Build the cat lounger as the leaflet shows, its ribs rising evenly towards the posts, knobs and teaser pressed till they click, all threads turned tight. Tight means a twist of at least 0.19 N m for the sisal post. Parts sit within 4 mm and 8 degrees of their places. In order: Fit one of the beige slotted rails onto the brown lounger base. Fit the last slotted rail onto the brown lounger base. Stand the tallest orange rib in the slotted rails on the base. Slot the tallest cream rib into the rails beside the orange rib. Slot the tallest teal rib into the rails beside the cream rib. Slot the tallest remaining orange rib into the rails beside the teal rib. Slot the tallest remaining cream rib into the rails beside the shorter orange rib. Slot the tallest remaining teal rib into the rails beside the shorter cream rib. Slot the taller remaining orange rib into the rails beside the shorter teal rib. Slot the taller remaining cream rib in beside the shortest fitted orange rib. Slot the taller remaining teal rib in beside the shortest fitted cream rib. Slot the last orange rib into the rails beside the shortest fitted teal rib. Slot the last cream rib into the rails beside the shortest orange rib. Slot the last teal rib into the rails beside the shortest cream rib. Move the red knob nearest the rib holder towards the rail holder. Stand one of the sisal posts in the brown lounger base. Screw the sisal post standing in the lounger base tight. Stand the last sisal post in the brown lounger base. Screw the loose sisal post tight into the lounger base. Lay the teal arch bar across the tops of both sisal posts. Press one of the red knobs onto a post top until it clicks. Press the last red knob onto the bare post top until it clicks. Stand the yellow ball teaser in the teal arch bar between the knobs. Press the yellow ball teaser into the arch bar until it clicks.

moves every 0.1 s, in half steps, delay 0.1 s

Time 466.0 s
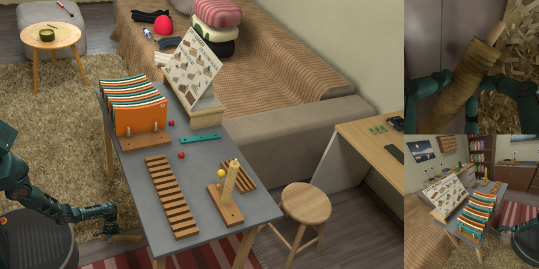C541 R417984549499598521496479598036t500462654i518510649m483510649e364903523

R502460501
R502460501
R502462501
R500470500
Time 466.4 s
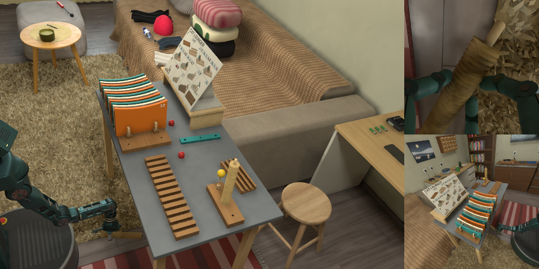C541 R418975549499598521496479598036t500462654i518510649m483510649e361904522

R500484500
hold
hold
hold
hold
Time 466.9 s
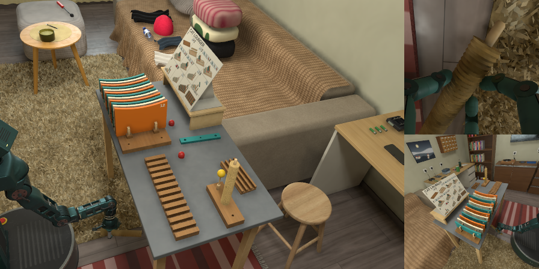C541 R418970549499598521496479598036t500462654i518510649m483510649e361904521

R503494499
R505486496503504499500
R511480485510508499500
R517478475516514500500
R525474466522520502500
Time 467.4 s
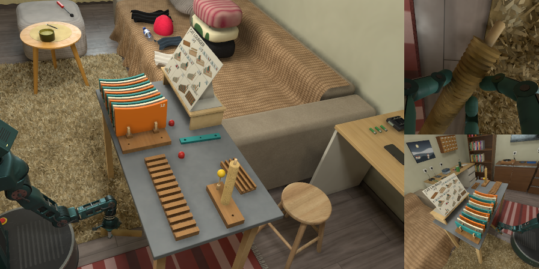C541 R419968548500597524499476597036t500462654i518510649m483510649e361904520

R529470462527526502500
R530470460528526500500
R530472460528526500500
R527476462528526503500
